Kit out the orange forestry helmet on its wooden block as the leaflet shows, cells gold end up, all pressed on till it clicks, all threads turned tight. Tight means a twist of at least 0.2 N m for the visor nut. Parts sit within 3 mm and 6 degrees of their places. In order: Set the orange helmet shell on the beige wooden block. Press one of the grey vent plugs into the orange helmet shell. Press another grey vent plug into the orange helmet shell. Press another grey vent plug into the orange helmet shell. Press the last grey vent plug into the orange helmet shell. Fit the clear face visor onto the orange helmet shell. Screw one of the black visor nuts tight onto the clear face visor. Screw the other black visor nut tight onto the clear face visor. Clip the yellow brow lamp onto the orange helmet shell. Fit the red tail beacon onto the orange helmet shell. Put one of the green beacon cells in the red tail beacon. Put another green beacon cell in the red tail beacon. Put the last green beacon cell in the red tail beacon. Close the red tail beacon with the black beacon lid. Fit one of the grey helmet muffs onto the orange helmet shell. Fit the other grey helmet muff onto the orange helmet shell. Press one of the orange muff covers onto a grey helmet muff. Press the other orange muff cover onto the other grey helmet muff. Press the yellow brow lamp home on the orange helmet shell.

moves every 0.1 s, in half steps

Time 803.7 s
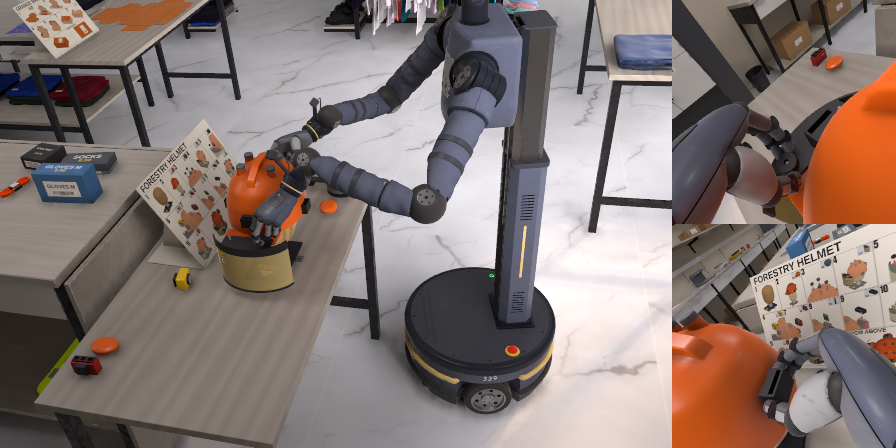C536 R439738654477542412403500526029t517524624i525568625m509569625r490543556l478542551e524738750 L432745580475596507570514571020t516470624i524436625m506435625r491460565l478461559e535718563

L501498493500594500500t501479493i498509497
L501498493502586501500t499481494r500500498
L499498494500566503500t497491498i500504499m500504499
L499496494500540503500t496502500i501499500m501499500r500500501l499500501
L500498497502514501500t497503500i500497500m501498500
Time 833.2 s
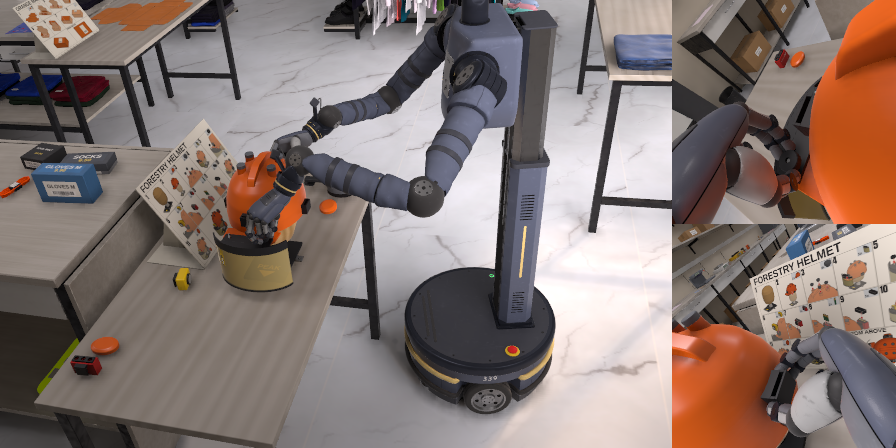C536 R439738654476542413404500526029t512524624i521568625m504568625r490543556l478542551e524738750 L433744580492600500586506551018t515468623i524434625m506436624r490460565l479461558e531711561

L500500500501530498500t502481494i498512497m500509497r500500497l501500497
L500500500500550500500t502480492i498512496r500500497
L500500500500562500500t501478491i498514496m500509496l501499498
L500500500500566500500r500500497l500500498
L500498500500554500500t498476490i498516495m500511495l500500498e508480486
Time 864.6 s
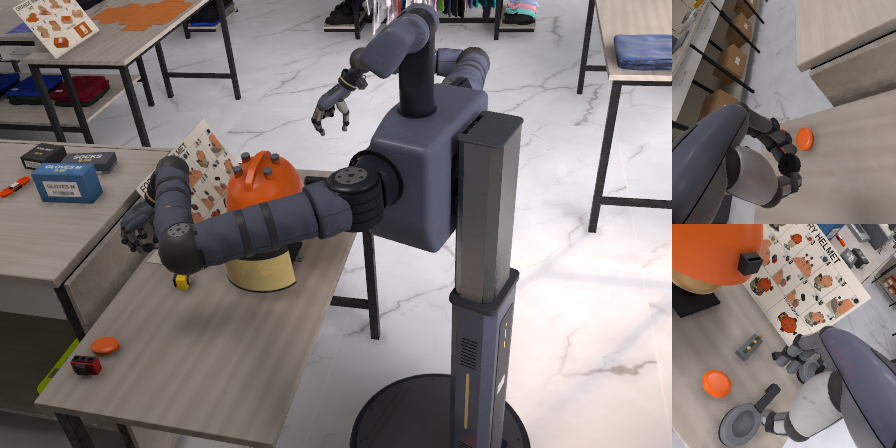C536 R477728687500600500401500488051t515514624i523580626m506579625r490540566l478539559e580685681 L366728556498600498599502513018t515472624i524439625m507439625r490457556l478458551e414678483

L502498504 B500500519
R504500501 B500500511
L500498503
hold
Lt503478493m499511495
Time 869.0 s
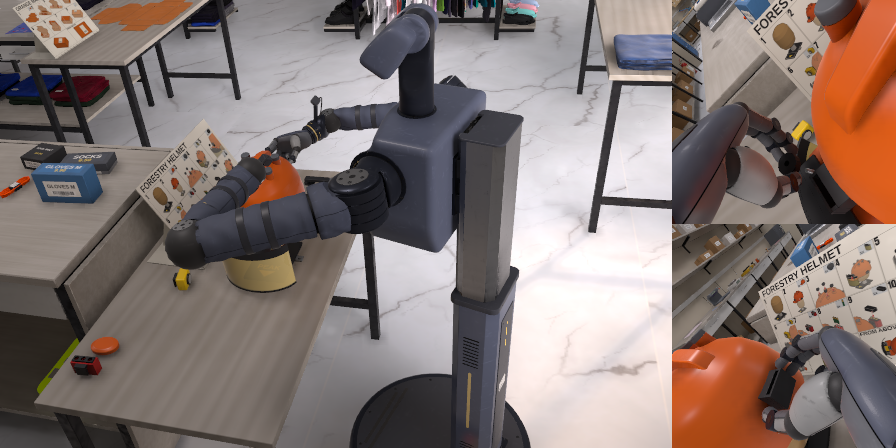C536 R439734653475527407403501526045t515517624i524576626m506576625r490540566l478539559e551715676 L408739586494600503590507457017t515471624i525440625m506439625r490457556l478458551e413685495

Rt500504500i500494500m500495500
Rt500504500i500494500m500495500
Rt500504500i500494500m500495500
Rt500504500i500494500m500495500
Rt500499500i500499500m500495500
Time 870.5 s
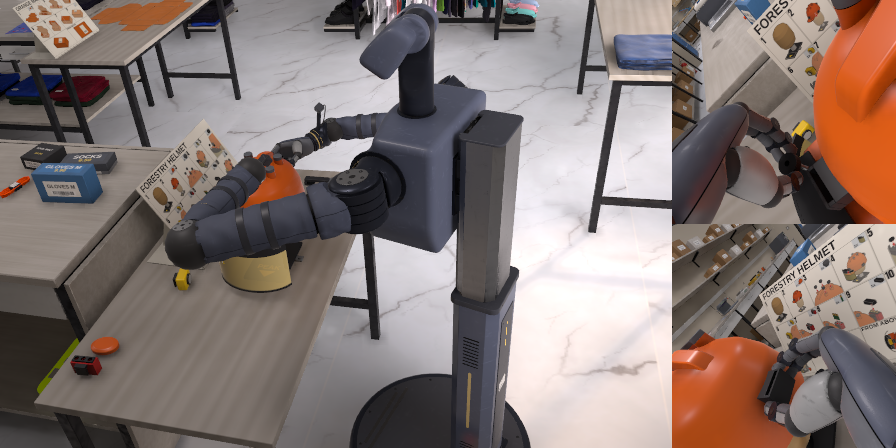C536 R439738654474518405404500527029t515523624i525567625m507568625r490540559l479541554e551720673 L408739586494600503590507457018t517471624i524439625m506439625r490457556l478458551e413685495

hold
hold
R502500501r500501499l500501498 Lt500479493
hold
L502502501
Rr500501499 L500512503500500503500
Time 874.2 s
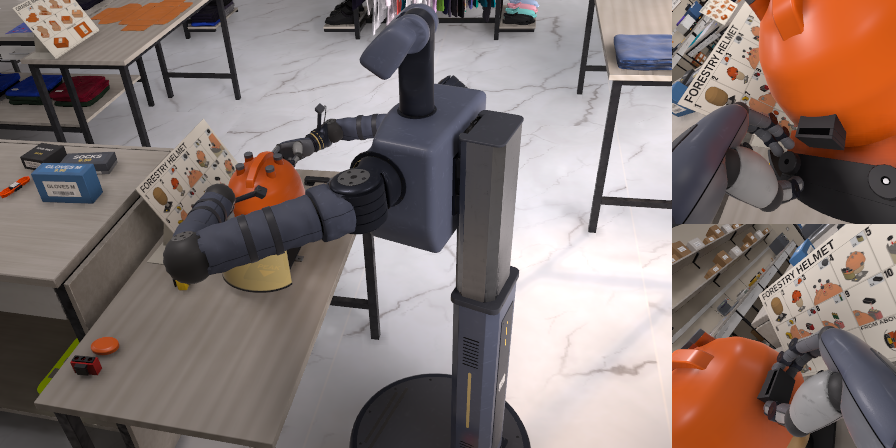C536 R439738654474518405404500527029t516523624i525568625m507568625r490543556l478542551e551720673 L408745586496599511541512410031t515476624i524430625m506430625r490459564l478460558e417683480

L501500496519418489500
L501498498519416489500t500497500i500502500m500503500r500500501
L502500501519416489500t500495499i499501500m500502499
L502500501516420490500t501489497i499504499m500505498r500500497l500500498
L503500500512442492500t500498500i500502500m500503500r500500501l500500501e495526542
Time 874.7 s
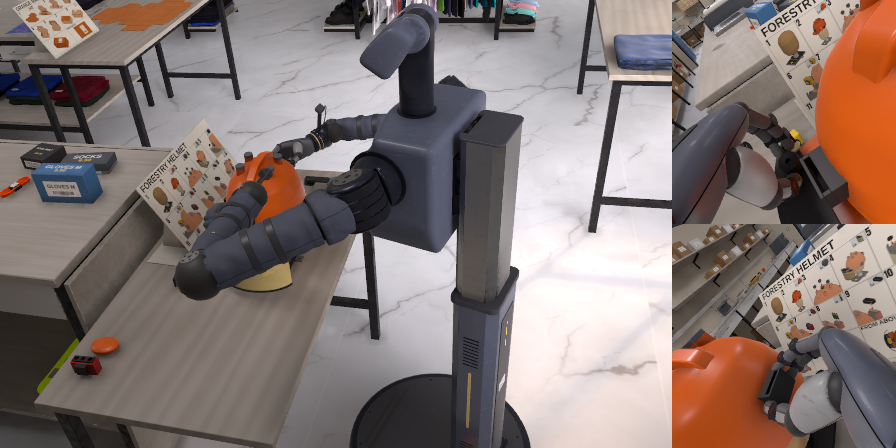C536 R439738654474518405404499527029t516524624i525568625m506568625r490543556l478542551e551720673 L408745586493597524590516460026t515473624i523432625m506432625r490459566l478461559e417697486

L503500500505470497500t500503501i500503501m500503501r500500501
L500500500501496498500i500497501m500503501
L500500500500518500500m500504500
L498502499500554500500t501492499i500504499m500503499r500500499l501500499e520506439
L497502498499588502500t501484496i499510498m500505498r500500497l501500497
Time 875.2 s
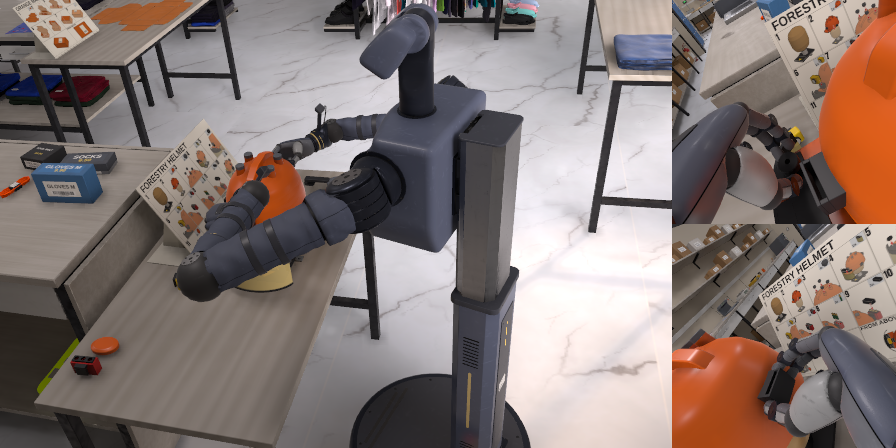C536 R439738654474518405404500527029t516524624i525568625m506568625r490543556l478542551e551720673 L408745586496596527591514462024t515473624i523432625m506437625r490459566l479461560e419698483

L495500496500588503500t502478493i499513497m500508496
L494498498502572501500t500482494m500509496r500500497l501500497
L494498501501560498500t500482494i499510497m499511496r500500497l501500497
L496498502500556500500
L497498500502556501500m500510496r500500497l500500498
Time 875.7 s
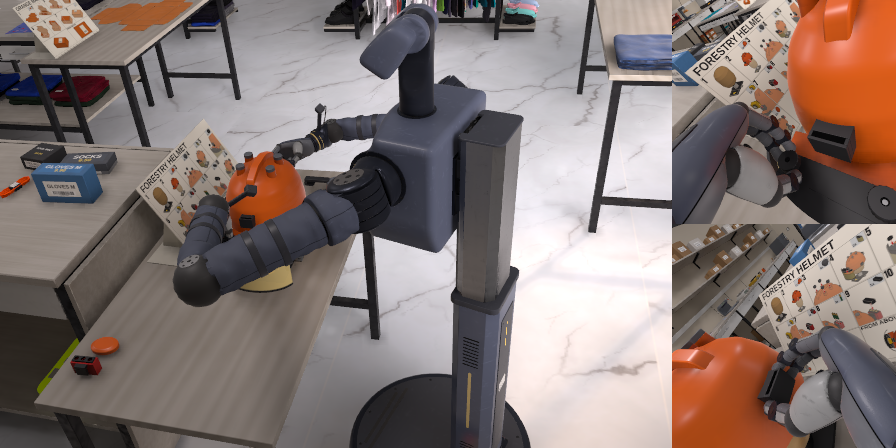C536 R439738654474518405404499527029t516524624i525568625m506568625r490543556l478542551e551720673 L408745586513596523548514413018t517469624i524435625m505438625r490460561l479461555e420689474

L496498499502554501500r500500497l500500498
L494498501502552501500e495510516
L496498502500554500500t499482494i498510497r500499498l500499498e497534523
L498500503500560500500e497548536
L498500503500578500500
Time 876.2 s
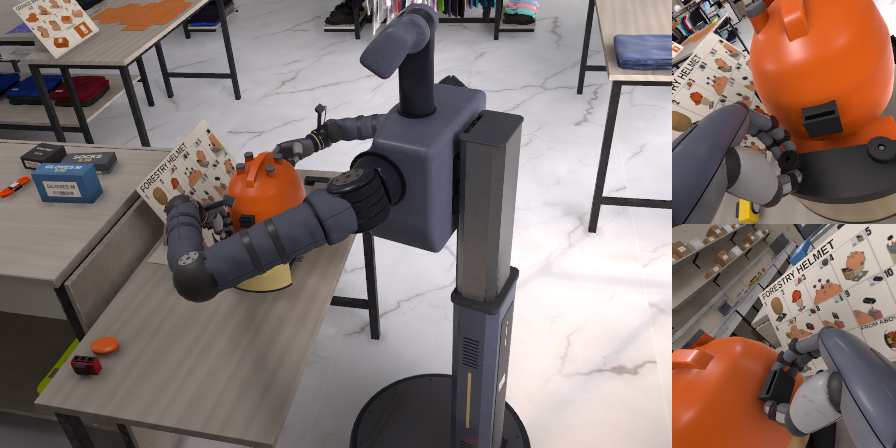C536 R439738654474518405404499527029t516524624i525568625m506568625r490543556l478542551e551720673 L407745586522597514499515401018t517469624i524435625m507438625r491459558l479460552e418693480

L498500503500594500500t499485496i499508498m499508497r499499499
L500498503503574500500t500494499i500503499m500503499r500500499
L502496501501540498500t500501500i500499500m501500500r500501500
L501498498500510500500t500502500i500498500m501498500
L500498497500488500500t500503500i500497500m500498500r500500501
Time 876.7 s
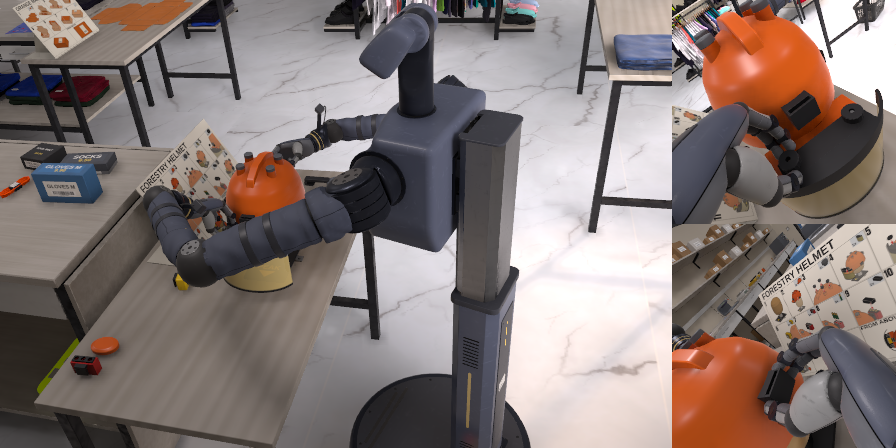C536 R439738654474518405404500527029t516524624i525568626m506568625r490543556l478542551e551720673 L407745586526597502451515414022t517471624i524433625m507435625r490460557l479460552e416697496

L501500496498450499500t500504500i500497500m500497500
L501500496498416499500
L502500494500412500500e517468411
L505500497501428498500i500501500m500498500l500500501
L506498499501440498500r500500502
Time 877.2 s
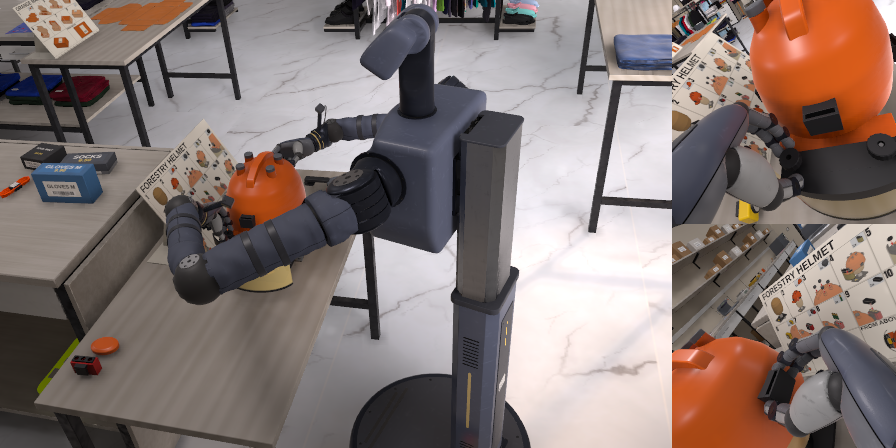C536 R439738654473518405404499527029t516524624i525568626m506568625r490543556l478542551e551720673 L407745585521596516510514402029t517474624i524430625m507432625r491459558l479460552e419692478

L506500499500444500500l500500502e511490470
Ri495474490 L506500499500442500500t499501500e514518476
L506500499501440498500i500499500r500500502l501502503e518548487
L503500500501436498500m499499500r500501503e521568499
L502500501500434500500t499499500i500502500m499502500r499500506l500501505e522580515
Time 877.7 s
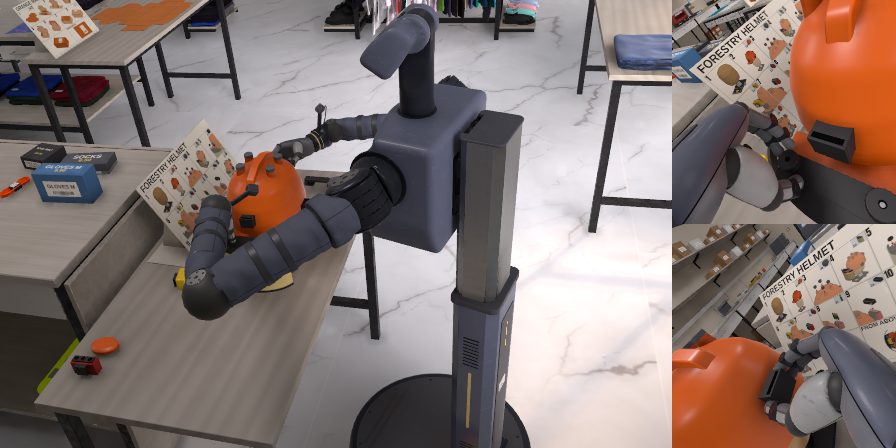C536 R439738654473518405404499527029t515524624i523568625m506568625r490543556l478542551e551720673 L409745585510596525560514421030t516475624i524431625m507431625r491460561l479461556e423699473

L502502501499420502500t499497500i499503500
L503502502500402500500t500490498i499506499m500506498r500499501l500499501
L502498504500414500500t501484496i499508498m500508497r500500497l501500497
L500498503500448500500t502481494i499509497m500509496r500500497l501499497
L500500500i499510497r500500497l501500497
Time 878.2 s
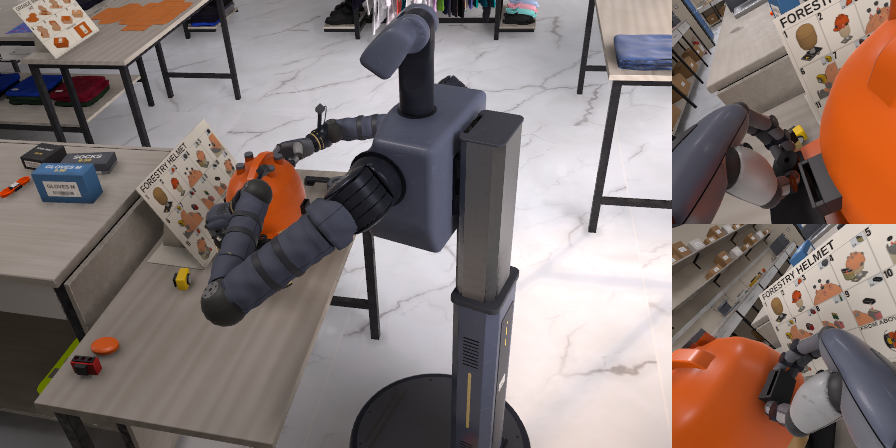C536 R439738654474518405404499527029t515524624i523568625m506568625r490543556l478542551e551720673 L408744586492596527596515478019t514469623i524435625m506436624r490460563l479461557e425716488

L500500497497504500500t503483495m500508498r500500497l501500498
L497502498497540500500l500500498e510494459
L494502498497582500500r500500497l500500498
L496502499499596502500l500500498
Rt505543480 L494500498502586501500
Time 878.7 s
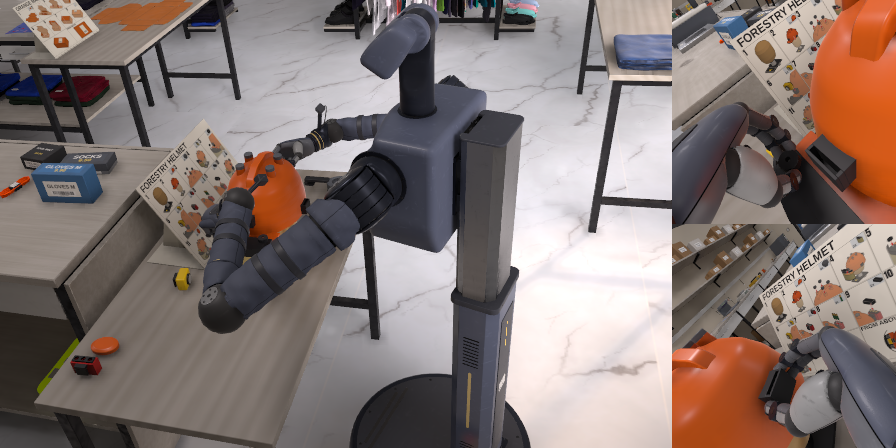C536 R439738654473518405404499527029t515524624i523568625m505568625r490543556l478542551e551720673 L408745586504597526576514436018t516469623i524435625m506437624r490460559l479461553e426710477

L496500499503576500500i498510497r500499498l500499498
L494500501503570500500
L494500501503568500500
L494500501500568500500r499499499l500499499
L496500502500568500500
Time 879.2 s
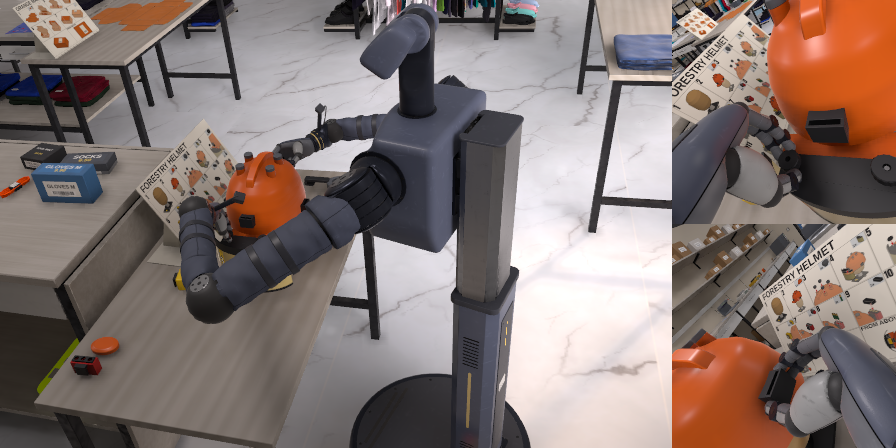C536 R439738654473518405404499527029t515524624i523568625m505568625r490543556l478542551e551720673 L408745586519596518520515403018t517468623i524434625m506437624r490459557l478459551e422702476

L498500503500578500500
L498500503502592501500t499484495r500499499l500499500
L499498504503590500500t499490497i499507498m500504498
L500498503501560498500t500499500i500501500m500501500r500501500l500501500
L502498501500526500500t500501500i500499500m500499500r500501501l500501500
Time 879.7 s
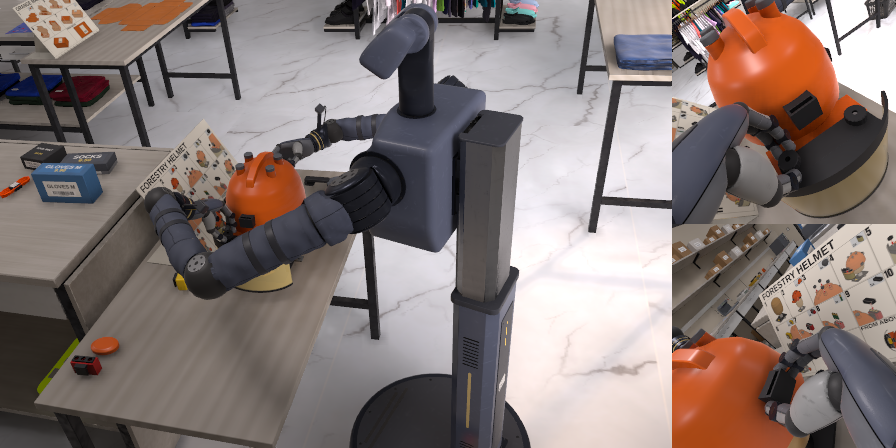C536 R439738654474518405404499527029t515524624i523568625m505568625r490543556l478542551e551720673 L407745586526596503452516413019t517469624i524434625m506436624r490458556l478458551e418704496

L501500498500500500500t500502500i500498500m500498500
L501500496498472499500t500503500i500497500m500497500
L501500496498436499500
L502502494500410500500m500498500
Rt504543480i498475491 L504500495500412500500m500499500e521480409
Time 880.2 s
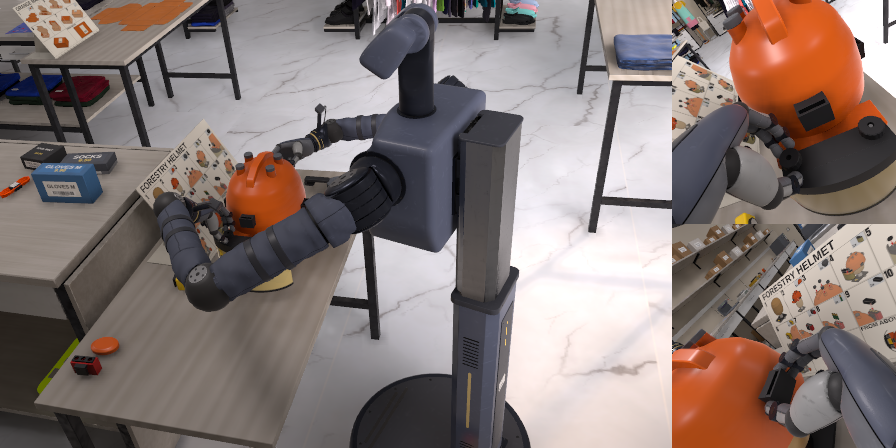C536 R439738654473518405404499527029t515524624i523568625m505568625r490543556l478542551e551720673 L407745586523597511489514402026t517472624i524430625m506433625r490459557l478459551e421704484

L505498497501422498500i500501500
L506500499501428498500e518498455
L507502501501430498500e526536474
L507500501501430498500t500501500e532566495
L504500501500426500500e530572514
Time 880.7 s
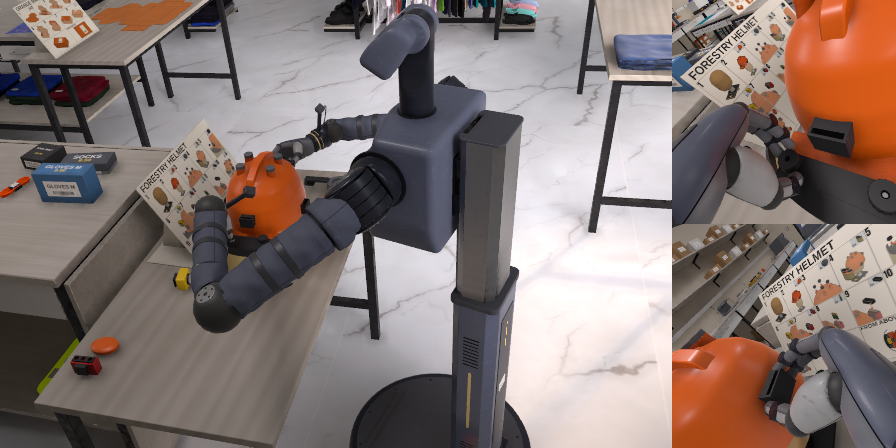C536 R439738654473518405404500527029t515524624i524568626m506568625r490543556l478542551e551720673 L408745585512596525554515417026t517472624i524431625m506432625r490459557l478459551e427709474

L503502502500416500500t498500500i500501500r500501509l501502509
L503500502500398500500t499494499i499504499m500503499r500501508l501502507
L503498502500404500500t500488497i499507498m500505498r500500503l501500503
L503498502500438500500t501482495i499509498m500508497r500500497l501499498
Lt502483495i499509498m499507498r500500497
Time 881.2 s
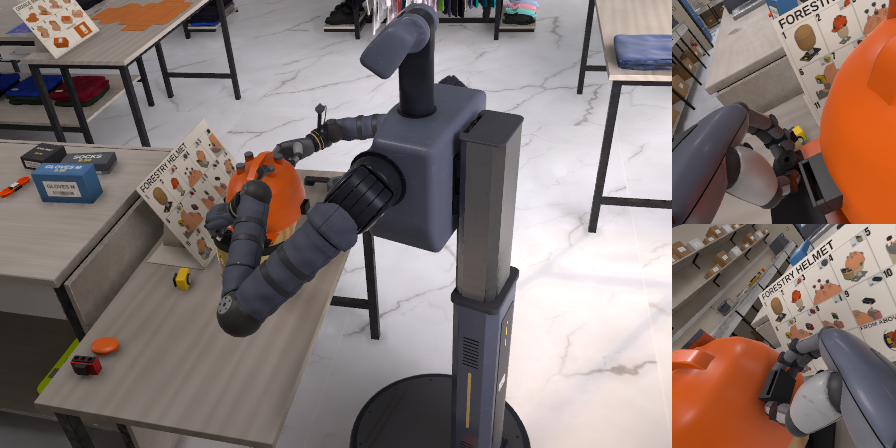C536 R439738654473518405404500527029t515524624i524568625m506568625r490543556l478542551e551720673 L408744586492596528596515477019t514469623i524434625m506435624r490459562l479460556e431725489

L500502497497500500500i499509498m499508498r500500497l501499498
L497502498497532500500t503484495i498510497r500499497l500499498
L494504498497576500500t503483494i498511497m500508497l500500498
L494502498500600500500t502482494r500499497l500500498e483426415
L494500498502592501500
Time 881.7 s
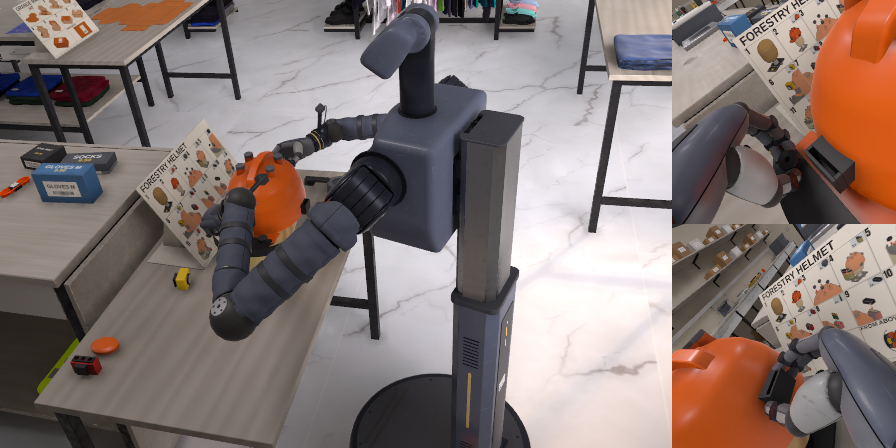C536 R439738654473518405404500527029t515524624i524568626m506568625r490543556l478542551e551720673 L408745586504596526577514437018t517468623i523434625m506437624r490459558l479460553e429716478

L496500499503580500500
L494500501501576498500t499482494m500506498r500499499l500499499
L493498502502574501500
L494500501502574501500
L496500502500576500500
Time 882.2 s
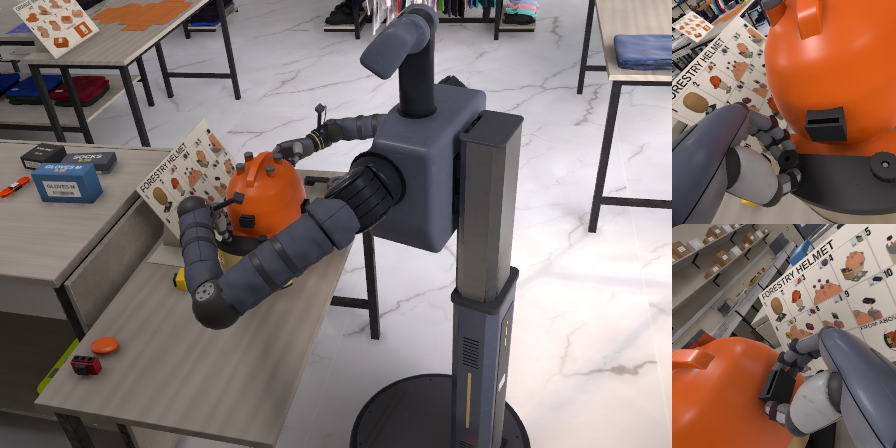C536 R439738654473518405404500527029t515524624i524568626m506568625r490543556l478542551e551720673 L408745585519597518517515403018t516468623i524434625m506436624r490458557l478459551e424707477

L496500505500588500500
L496500505503598500500t499485495i499511497r500499499
Ri496474490 L499498504503578500500t500493498i499505499m500503499
L500498503500544500500t500501500i500499500m500499500r500501500
L503498500500520500500t500502500i500498500m500498500r500501500
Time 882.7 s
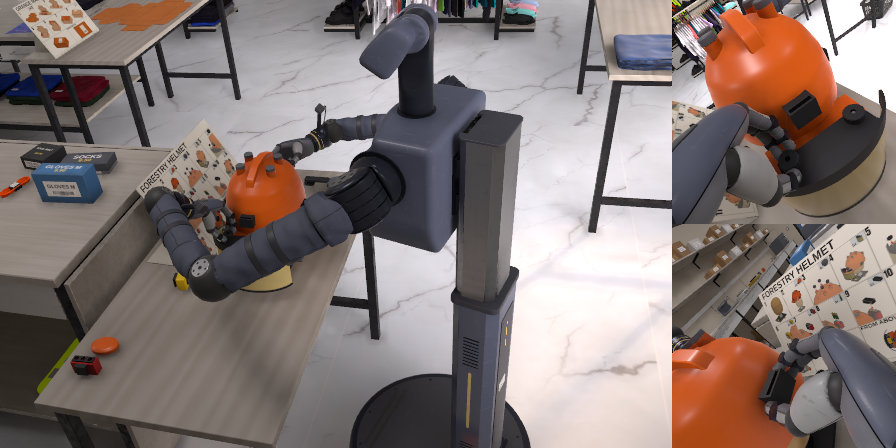C536 R439738654474518405404500527029t515524624i524568625m506568625r490543556l478542551e551720673 L407745586526597502451515414020t517469624i524433625m506436624r490457556l478459551e419708498

Lt500503500i500497500m500497500
L500500500i500497500m500497500
Li500498500
Lt500502500i500501500m500499500r500500501l500500501
L500500500500494500500t499503501i500501500r500502503l500500503
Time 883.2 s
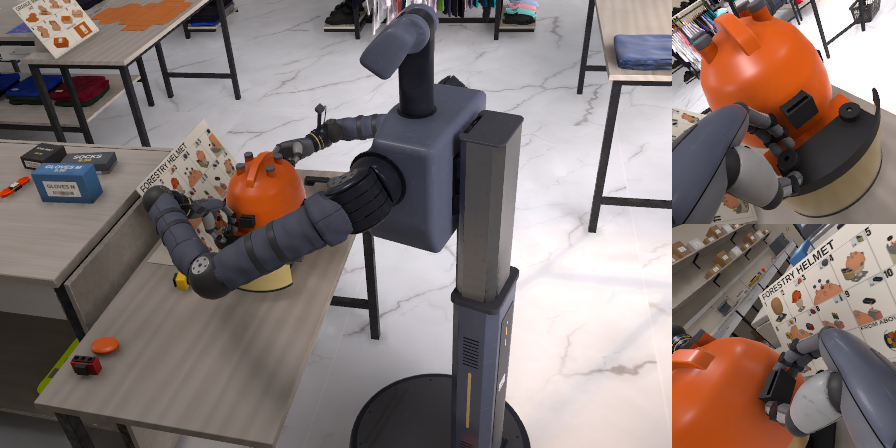C536 R439738654473518405404500527029t514524624i523568625m506568625r490543556l478542551e551720673 L407745586526597502449515415026t516472624i524430625m506432624r490458557l478459552e419708499

L500500500500486500500t499504501m500499501r500501506l500501503
L500500497498458499500r500501504l501502506
L501500496498422499500t499504501
L503502492500406500500t499504500r500500502l501501503
L505502494500410500500l500500501
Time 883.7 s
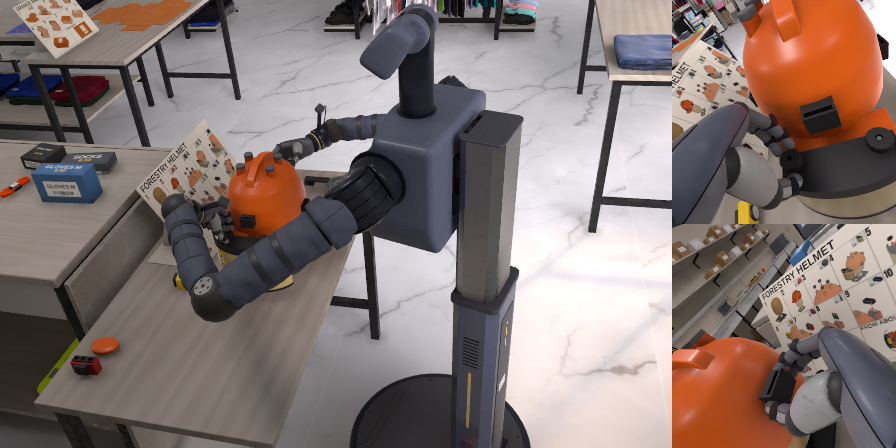C536 R439738654473518405404500527029t515524624i523568625m506568625r490543556l478542551e551720673 L407745585521597515504514401028t515474624i524431625m506431625r490459563l479461558e423708483

L507502498501418498500t499505500r500500502e525502443
L507500501501420498500r500500502e533538468
L506500499500420500500e541570494
L506502499500418500500
L504502501500408500500t501499500i500501500m501501500r500500502l500500501
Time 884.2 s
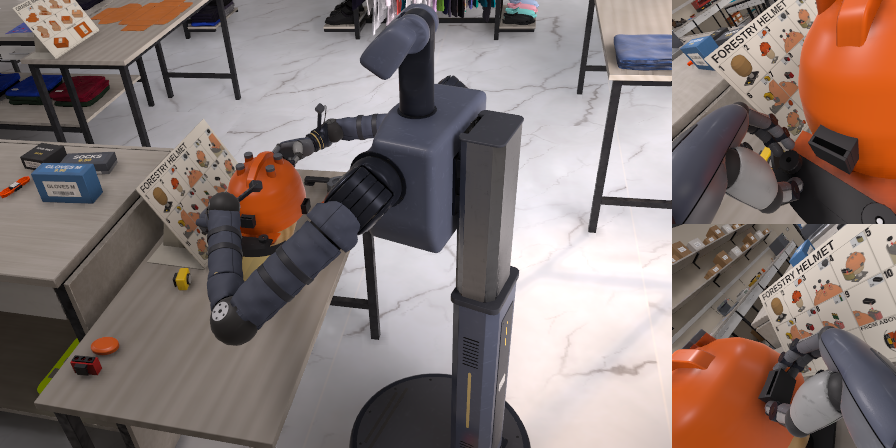C536 R439738654473518405404499527029t515524624i523568625m506568625r490543556l478542551e551720673 L408745585506596526572514432032t514477624i524431625m506431625r490459565l478461558e431718476

L505502504499394502500t501492499i499505499m500504499r499500500l501500500
L505500504500406500500t502486497i499507498m500507497r500500497l501500497
L503498502500442500500t502481495i499510498m500510497r500500497l501500497
Lt502483495i499509498r500500497
L498500499497502500500i499510498m500507498r500500497l500500498
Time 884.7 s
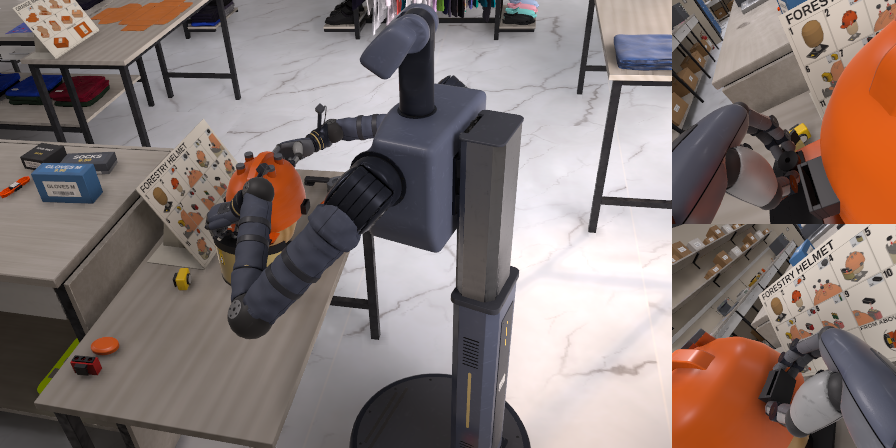C536 R439738654473518405404499527029t514524624i523568625m506568625r490543556l478542551e551720673 L408744586492596526597514479019t514469623i524435625m506436624r490460562l479461556e435731492

L498502499497538500500t503484495m500507497l500500498
L496502499497582500500t503483495i499511497m499508497r500500497l500499498
L496502499500602500500r500499497l500499498
L494500498503594500500m500507498l500499498
L496500499501586498500
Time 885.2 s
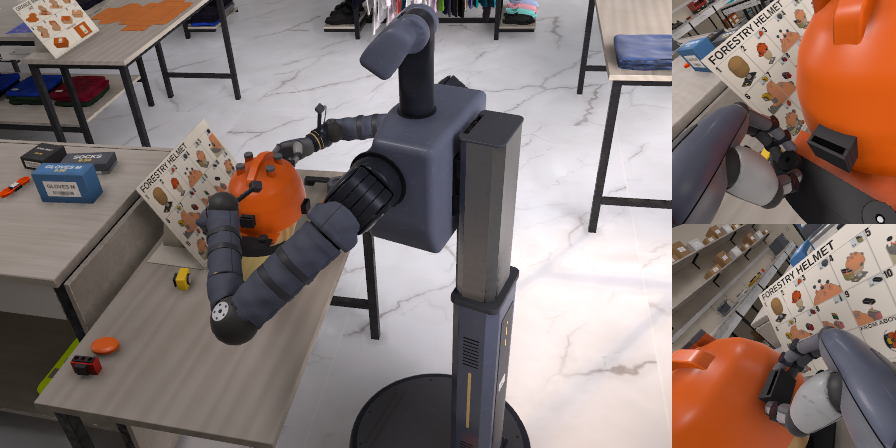C536 R439738654473518405404500527029t514524624i523568625m506568625r490543556l478542551e551720673 L408745586510597523558514419018t517469623i524436625m506438624r490459558l479459553e431719477

L494498501501582498500t499483495r499499498l500499498
L494498501503582500500
L496500502502582501500
L495500503500590500500r500498499
L496500505501602498500
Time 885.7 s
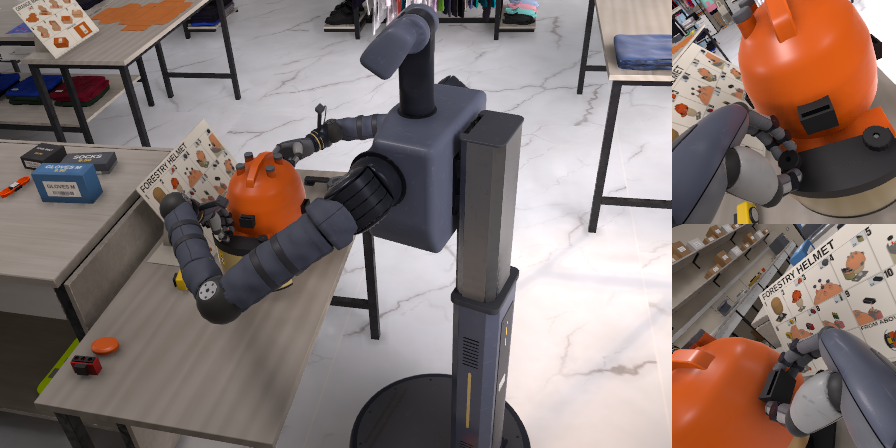C536 R439738654473518405404500527029t514524624i523568625m506568625r490543556l478542551e551720673 L407745586524597509482513402018t517468623i525435625m506437624r490457556l478459551e424712486

L499498504501588498500t499492498i499506499m500504499r500499500
L500498503501554498500t500501500i500501500m500501500r500501500
Lt500502500i500499500m500499500
L502498497500498500500t500503500i500498500m500497500r500501500
L501500496500466500500t500503500i500497500m500496500
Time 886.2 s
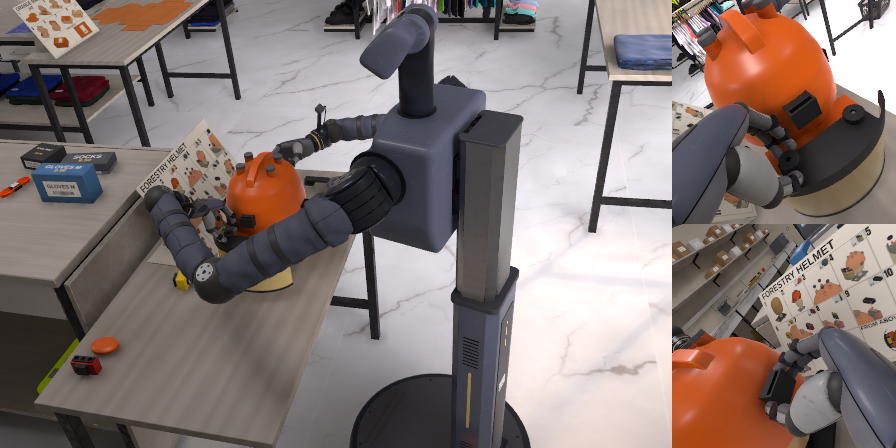C536 R439738654474518405404500527029t514524624i523568625m506568625r490543556l478542551e551720673 L407744586526597503456514412023t517472624i525433626m506434625r490458556l478459551e420711499

L501502496499426502500
L502500494499404502500
L507500495500404500500
L508500499503410500500t500501500e539530444
L507500501503414500500e544554474
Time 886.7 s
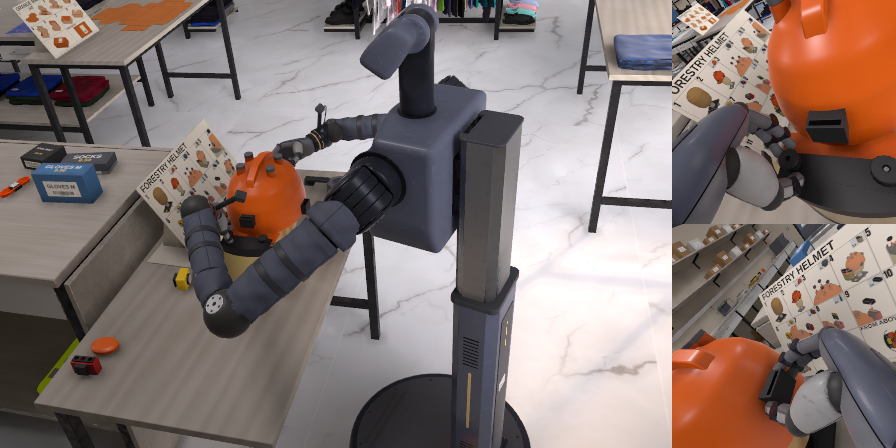C536 R439738654473518405404499527029t514524624i523568625m506568625r490543556l478542551e551720673 L408745586516597520536514408027t518473624i525430626m506432625r490458556l478459551e428715478

L506500499501414498500t499502500i499500499m500499500r500500503l501502502
L506500499500414500500t497501501i499502500m500500501r500502509l501502509
L506500502499404502500t498498500i499504499m500501500r500502509
L505500504500392500500t499491498i499507499m500504499r500500504l500500503
L505500504502414501500t501485496i499510498m500508497r500499497l500500498
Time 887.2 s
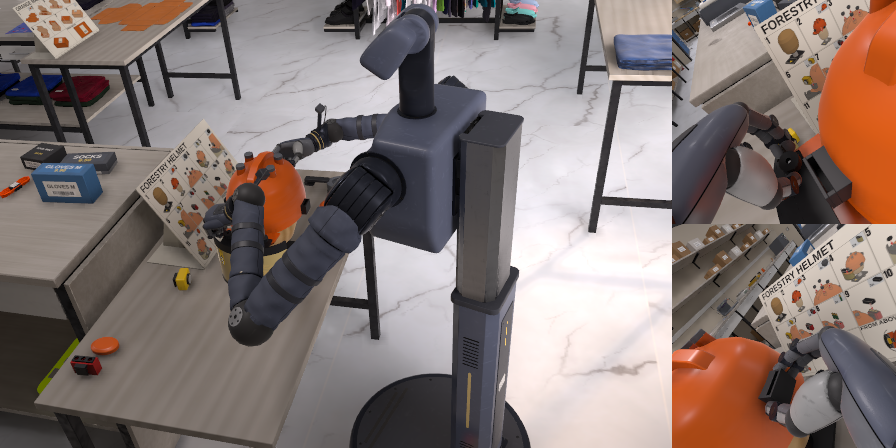C536 R439738654473518405404500527029t514524624i523568625m506568625r490543556l478542551e551720673 L408744586495596527594514469021t514471623i524435625m506434624r490459564l479461558e436730487

L503500502499452502500t502481494i498510497m500509497r500500497
L500500500497488500500i498510497r500500497l501499498
L498500499497512500500t504484496r500500497l501499498
L496502499497550500500t504489497i499508498m500504499l501499498
L496504499498592499500t503489497r500499497l500500498
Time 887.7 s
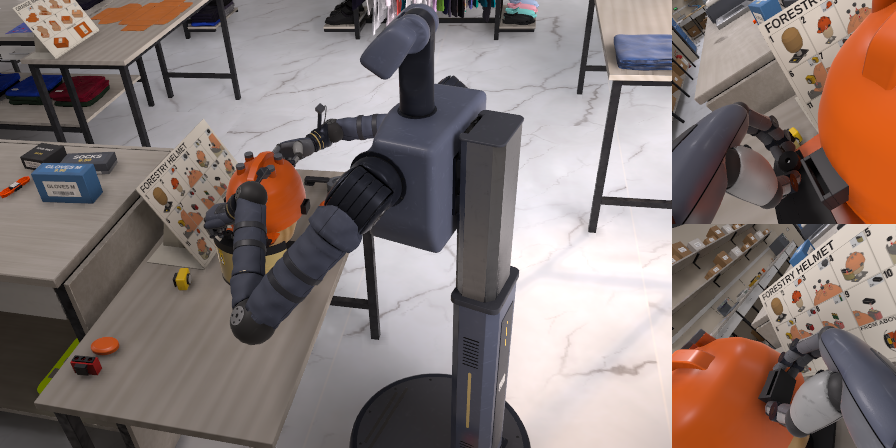C536 R439738654473518405404499527029t514524624i523568625m506568625r490543556l478542551e551720673 L408745586498597526588514455019t516470623i523435625m506437624r490459559l479460554e436731489

L496502499500604500500t502486496i499509498r500499497l500500498
L494500498501596498500t501484495i499510497m500505498l500500498
L494500501501588498500t500482494i498511496m499506498l500499498
L493500502501586498500i498512496r499499499
L494500501501586498500
